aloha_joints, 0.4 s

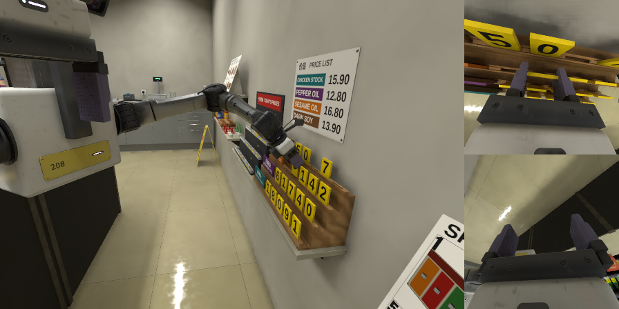R joints 141 41 -123 85 -55 98 -144, 518 -294 421, 0 0 -100, 0 -100 0, 94. L joints 108 43 -118 86 61 -66 84, 691 361 190, 57 36 -74, 53 -85 0, 45. Torso joints 254. Base. Camera 757 -416 454, -35 88 -31, 93 38 2
[1.884, 0.752, -2.054, 1.497, 1.069, -1.157, 1.472, 0.48, 2.454, 0.717, -2.142, 1.488, -0.953, 1.702, -2.519, 1.00, 0.254, 0.000, 0.000, 0.000]

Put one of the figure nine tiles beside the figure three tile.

[1.889, 0.753, -2.050, 1.496, 1.073, -1.163, 1.466, 0.38, 2.454, 0.717, -2.142, 1.488, -0.953, 1.702, -2.519, 1.00, 0.254, 0.000, 0.000, 0.000]
